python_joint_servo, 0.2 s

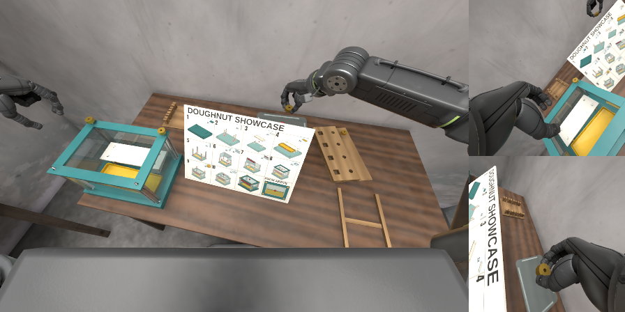R joints 84 56 -86 109 68 -57 31, 545 -175 271, 0 0 -100, 89 46 0, 18, tips 12 24 105, 19 54 105, 5 55 105, -9 35 48, -18 35 43. L joints 75 104 -60 119 106 -65 -8, 392 408 388, 1 1 -100, -91 42 0, 34, tips 13 -16 105, 20 -62 105, 5 -63 105, -8 -34 56, -19 -34 49. Torso joints 791. Base. Head 0 58. Camera 121 1 666, 52 0 -85, 0 -100 0
right.servo_j([1.461, 0.976, -1.504, 1.910, 1.180, -0.993, 0.550])
right.gripper.move(0.018)
right.move_thumb(0.012, 0.024, 0.105)
right.move_index(0.019, 0.054, 0.105)
right.move_middle(0.005, 0.055, 0.105)
right.move_ring(-0.009, 0.035, 0.048)
right.move_little(-0.018, 0.035, 0.043)
left.servo_j([1.313, 1.815, -1.042, 2.075, 1.844, -1.137, -0.146])
left.gripper.move(0.034)
left.move_thumb(0.013, -0.016, 0.105)
left.move_index(0.020, -0.062, 0.105)
left.move_middle(0.005, -0.063, 0.105)
left.move_ring(-0.008, -0.034, 0.056)
left.move_little(-0.019, -0.034, 0.049)
torso.move(0.791)
base.move(0.000, 0.000, 0.000)
head.move(0.000, 1.018)

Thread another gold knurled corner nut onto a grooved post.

right.servo_j([1.537, 0.809, -1.502, 1.841, 1.208, -1.060, 0.612])
right.gripper.move(0.003)
right.move_thumb(0.013, 0.039, 0.100)
right.move_index(0.018, 0.049, 0.103)
right.move_middle(0.005, 0.047, 0.103)
right.move_ring(-0.009, 0.036, 0.047)
left.servo_j([1.314, 1.816, -1.042, 2.075, 1.846, -1.136, -0.147])
left.move_little(-0.018, -0.034, 0.048)
